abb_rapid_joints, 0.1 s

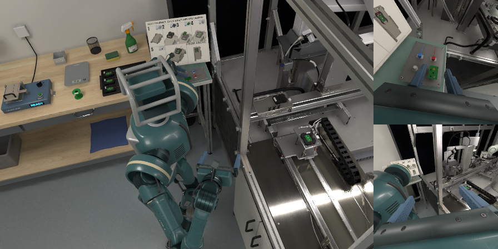R joints 57 42 -2 120 -57 85 -18, 327 -141 432, 3 96 -28, 99 1 15, 110. L joints -40 7 112 94 -93 91 -62, -74 637 64, 70 38 -60, 48 -88 1, 45. Torso joints 476. Base. Camera 450 -717 1368, -24 58 -78, 96 27 -9
T_ROB_R: MoveAbsJ [57.4,42.2,-1.8,120.2,-57.2,85.0,-18.0], vmax, fine, tool0;
T_ROB_R: g_MoveTo 110.0;
T_ROB_L: MoveAbsJ [-40.1,6.5,112.4,93.9,-92.9,90.7,-62.0], vmax, fine, tool0;
T_ROB_L: g_MoveTo 44.6;
Set_torso [475.7];
Set_base [0.0,0.0,0.0];

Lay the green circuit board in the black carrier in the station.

T_ROB_L: MoveAbsJ [-40.1,6.6,112.2,93.8,-93.1,90.5,-62.0], vmax, fine, tool0;
Set_base [-0.1,0.0,0.0];
